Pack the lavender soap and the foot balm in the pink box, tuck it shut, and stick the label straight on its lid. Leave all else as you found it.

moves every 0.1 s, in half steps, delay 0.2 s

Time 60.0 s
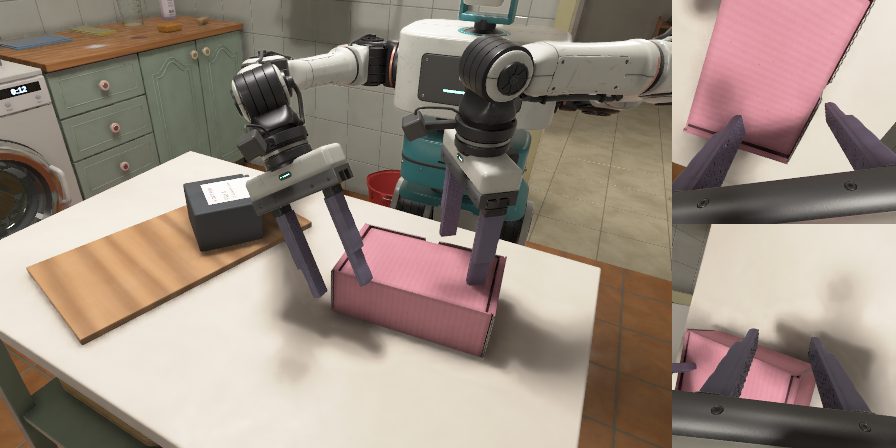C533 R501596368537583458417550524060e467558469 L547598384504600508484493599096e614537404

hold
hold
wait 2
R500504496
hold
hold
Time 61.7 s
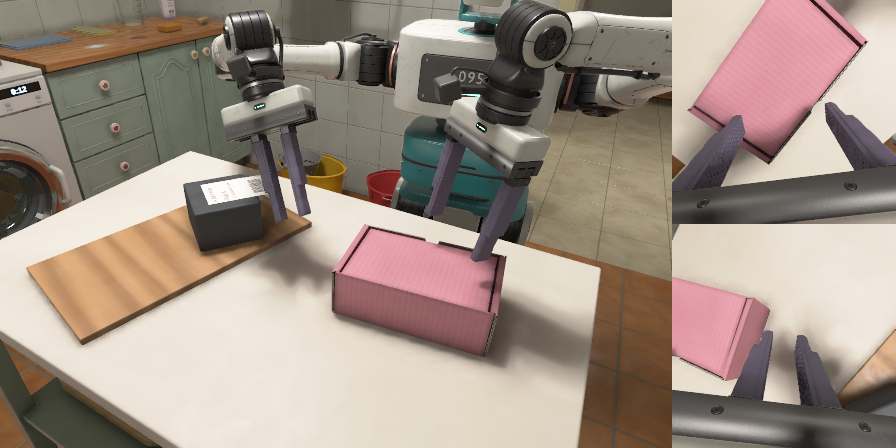C533 R485588400521585453407533517027e449555500 L542588386481598502455490589096e627531404

R469488591496496514500 L460476524495470522500
R468486593496496516500 L460478524495470522500
R468486593496496516500 L461478525495468522500
R469486591496496514500 L461480525495468522500
R469486591496496514500 L462482523495470522500
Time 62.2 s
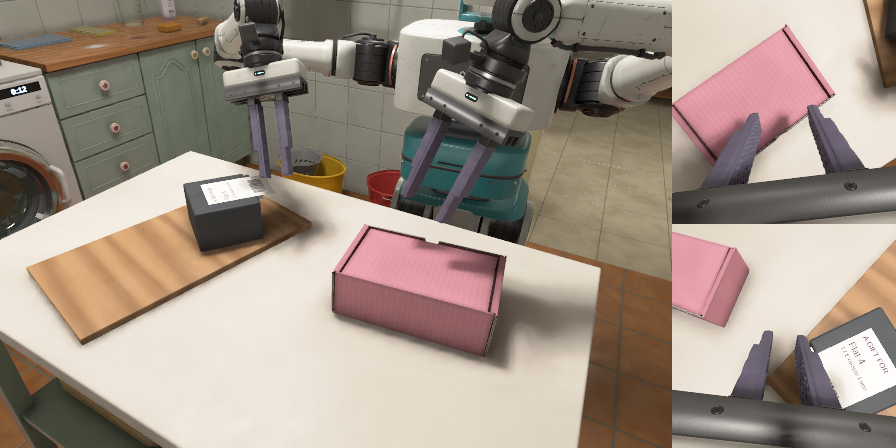C533 R476584425510585448403520513027e445556525 L531581393462592489434482573056e631526407

R469484591496498516500 L462486523502472522500
R469484591496498516500 L464488524505472524500e500482511
R467486590496496514500 L464490524509474525500e502484510
R468486588496496514500 L462492523511476526500
R475488572497498512500 L462494523513476527500
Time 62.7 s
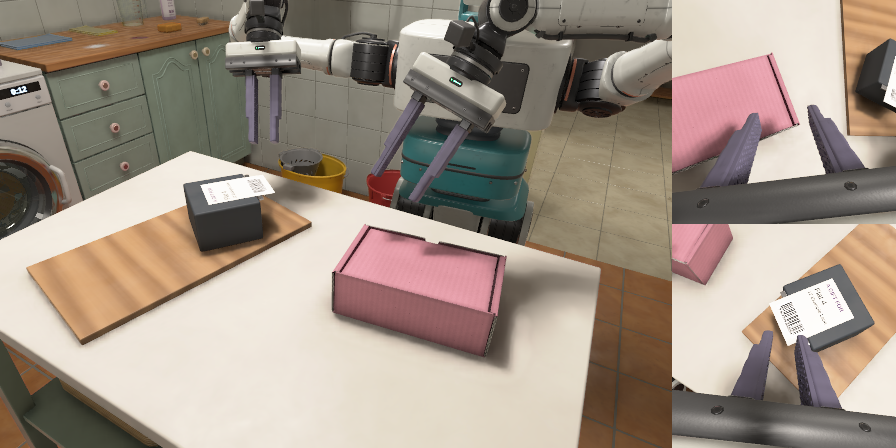C533 R468580451500583444401506510027e450560552 L521577400448583479422464552056e631521410

R484492550499498508500 L461498525512476529500
R492498525 L458500528512476529500
R497500507 L454504533513476527500
L449508539516478524500
L443510548519480521500
